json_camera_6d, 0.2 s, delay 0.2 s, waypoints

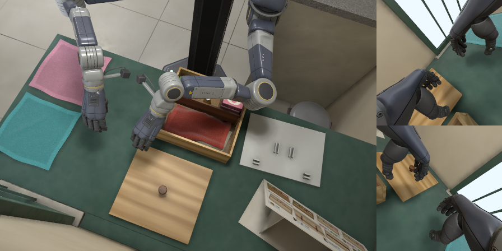R -294 -23 1049, -7 37 93, -1 93 -37, 51, tips 15 14 125, 21 80 126, 4 80 125, -12 80 122, -28 83 109. L -149 31 1036, -7 37 93, 65 -69 32, 58, tips 15 -10 125, 21 -83 125, 4 -84 125, -13 -84 122, -27 -86 109. Base. Camera 1130, 7 -36 -93
{"right": {"position": [-0.294, -0.023, 1.049], "rotation": [0.997, 0.039, 0.061, -0.014, 0.929, -0.370], "gripper": 0.051, "thumb": [0.015, 0.014, 0.125], "index": [0.021, 0.080, 0.126], "middle": [0.004, 0.080, 0.125], "ring": [-0.012, 0.080, 0.122], "little": [-0.028, 0.083, 0.109]}, "left": {"position": [-0.149, 0.031, 1.036], "rotation": [-0.760, -0.621, 0.193, 0.647, -0.691, 0.323], "gripper": 0.058, "thumb": [0.015, -0.010, 0.125], "index": [0.021, -0.083, 0.125], "middle": [0.004, -0.084, 0.125], "ring": [-0.013, -0.084, 0.122], "little": [-0.027, -0.086, 0.109]}, "base": [0.000, 0.000, 0.000]}

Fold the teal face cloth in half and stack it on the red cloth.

{"right": {"position": [-0.334, -0.028, 1.052], "rotation": [0.997, 0.040, 0.062, -0.015, 0.929, -0.370], "gripper": 0.058, "thumb": [0.015, 0.010, 0.125], "index": [0.021, 0.083, 0.126], "middle": [0.004, 0.083, 0.125], "ring": [-0.012, 0.083, 0.122], "little": [-0.028, 0.085, 0.109]}, "left": {"position": [-0.188, 0.028, 1.041], "rotation": [-0.760, -0.621, 0.191, 0.646, -0.689, 0.329], "gripper": 0.059, "thumb": [0.015, -0.009, 0.125], "index": [0.021, -0.083, 0.125], "middle": [0.004, -0.084, 0.126], "ring": [-0.013, -0.084, 0.122], "little": [-0.027, -0.086, 0.109]}, "base": [0.000, 0.001, 0.000]}
